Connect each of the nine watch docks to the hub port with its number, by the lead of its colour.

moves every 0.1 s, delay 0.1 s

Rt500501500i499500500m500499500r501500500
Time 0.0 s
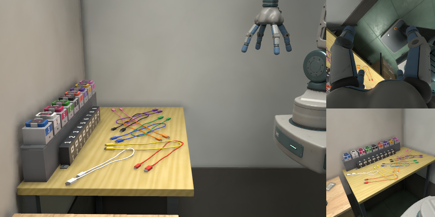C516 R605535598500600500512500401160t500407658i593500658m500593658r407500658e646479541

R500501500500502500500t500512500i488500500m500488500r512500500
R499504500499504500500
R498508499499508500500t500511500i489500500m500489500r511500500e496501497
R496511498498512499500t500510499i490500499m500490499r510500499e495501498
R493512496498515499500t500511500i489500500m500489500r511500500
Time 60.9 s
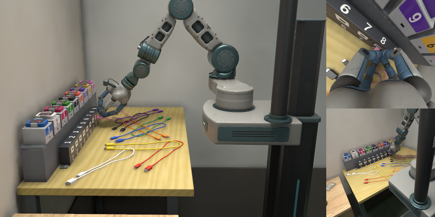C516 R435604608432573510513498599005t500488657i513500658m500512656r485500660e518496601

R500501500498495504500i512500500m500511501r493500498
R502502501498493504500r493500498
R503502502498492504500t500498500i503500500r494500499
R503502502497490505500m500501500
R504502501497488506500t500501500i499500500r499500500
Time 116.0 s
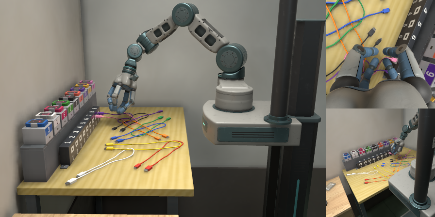C516 R451601604472586457407487535024t500479658i521500657m500522657r479500657e524504622

R494515486489501506500
R495516488488501506500
R497516491488501505500
R497516494491501504500
R498514496495500502500
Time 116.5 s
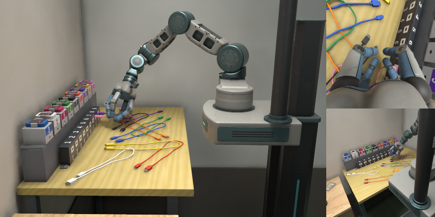C516 R448608598465574442409486539024t500479658i521500657m500522657r479500657e519514628

R499511497498500501500
R499509498
R500507499
hold
R500502500
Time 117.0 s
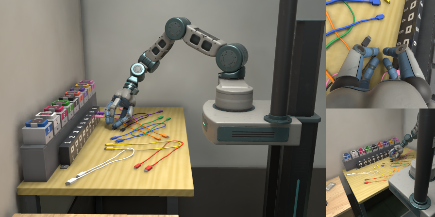C516 R448613596463571440409486539024t500479658i521500657m500522657r480500657e518517629

R500502499r498500501
R500501499
Rr496500502
Rt500506500i495500500m500495500r502500502
R500502499r502500501
R500503499t500506500m500495500r503500501
R500503499t500506499i495500500m500495500r504500500
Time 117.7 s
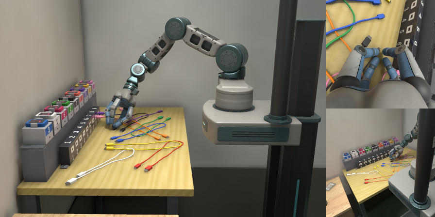C516 R448614596463572440409486539016t500483658i518500657m500518658r484500657e517518629

R501503499t500501500i495500500m500495500r504500501
R501504499i495500500m500495500
R501505499i495500500m500495500r505500500
Ri495500500m500495500r506500500
Rt500501499i495500500m500494500r506500499
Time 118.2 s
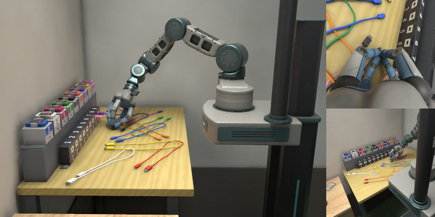C516 R448614596463571440409486539009t500484658i512500658m500512658r487500658e517518629

R500504499i494500499m500494499r507500499
R500502498i493500499m500492499r508500499
R500497498i492500498m500491498
R500492498t500502499i496500498m500495497r505500497
R499486498t500511495i483500490m500482489r517500489
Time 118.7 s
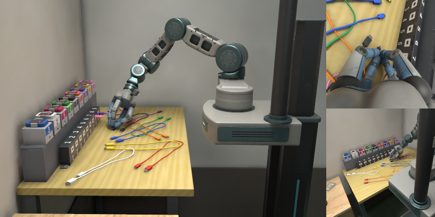C516 R448613596464572440409486539008t500483658i510500660m500511661r489500660e518517629

R499484497t500517491i473500482m500472481r527500481
R499484496t500512494i480500488m500479487r520500488
R498485495
R498488496
R498492497t500513493i481500488m500478487r520500487
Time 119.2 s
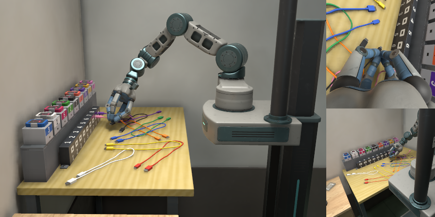C516 R447605594463572440409486539007t500484658i508500658m500510659r490500659e519512626

Ri480500487m500478486r521500487
Rt500514493m500477486
R500500500t500514492i479500486m500476485r522500486
Rt500515492i478500486r523500485
Ri478500485m500475484r524500485
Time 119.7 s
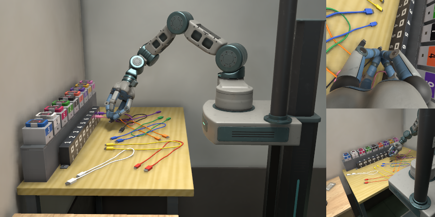C516 R447604594463571440409486539007t500484658i508500658m500510659r491500659e520511626

Rt500516492i477500485
R500499500499501500500t500517491i476500484m500473483r525500484
R499497500499504500500m500473482r526500483
R498494500500507500500i475500483m500472481r526500482e511496494
R498492501501511500500t500518490i474500482r527500482e513491491
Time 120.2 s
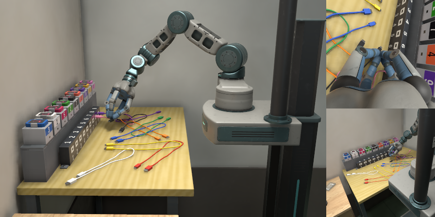C516 R447603594461571441411487543007t500484658i508500658m500510659r491500659e520510626

R498490504500515500500m500471480r528500481
R498489507500518500500i473500481m500470480
R499489509500519500500t500519489m500470479r529500480
R500488511500520501500t500521488i471500479m500468477r531500478
R501490512500520500500t500522487i469500477m500466475r532500476
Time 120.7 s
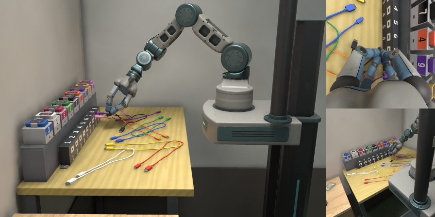C516 R445597598444571457430486570007t500484658i508500658m500510659r491500658e530501620

R502491513500519500500t500523486i467500475m500465473r534500474
R502492514500519500500t500524485i466500473m500463471r536500472
R503492515501520500500t500525485
R504493516501520500500
R504494517500519500500
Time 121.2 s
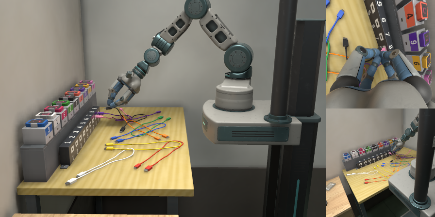C516 R446593606432571480459486590007t500484658i507500658m500510659r491500658e538494613

R505495518500519500500e512493488
R505495517500520500500e512493486
R506495516500520500500
R506496517501519500500
R507498518501519499500
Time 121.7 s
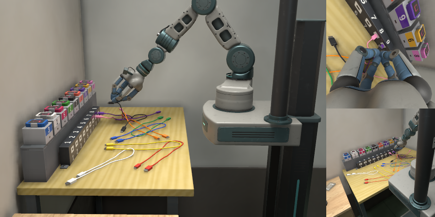C516 R449590617430571504493486599007t500484658i507500658m500510659r491500658e543491607

R507497518500520500500
R508498518500520500500
R508499519500520500500
R509500519501520499500
R510501518501519499500
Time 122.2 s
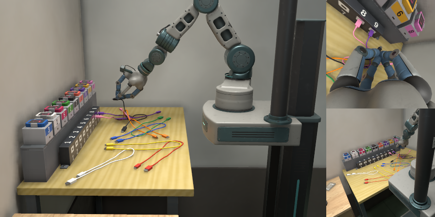C516 R453590627436571529528486595007t500484658i507500658m500510659r491500658e542490602

R510502518500519500500
R510503519500520500500
R511503519500520500500e491508493
R511503518501520500500e490508493
R513505518501520500500e489509494
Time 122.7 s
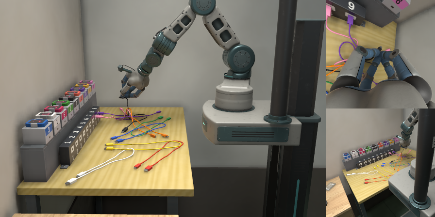C516 R459591638450571550560487579007t500483658i507500658m500510659r491500658e538492599

R511507517500519499500
R512507518500519500500
R513508518501519500500
R514510519501520500500
R514511518500520500500
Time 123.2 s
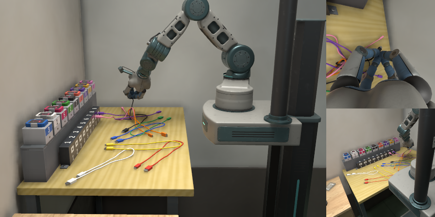C516 R466595648471571564583486553007t500483658i507500658m500510659r491500658e530498598

R514514518500520500500
R514517518500519499500
R513520518500516499500
R511522518500510500500
R509523515501505500500
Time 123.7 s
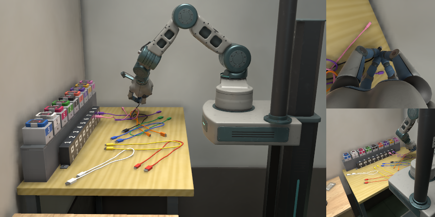C516 R474604658491571570595486526007t500483658i507500658m500510659r491500658e521506600

R506522510
R502517505
R501511503
R501506501
hold
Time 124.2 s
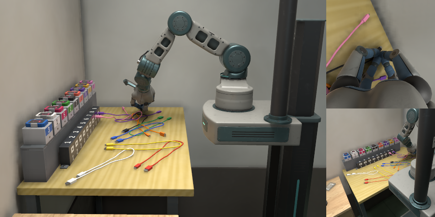C516 R475612661492571570596486525007t500483658i507500658m500510659r491500658e517511602

R500500500
hold
hold
hold
hold
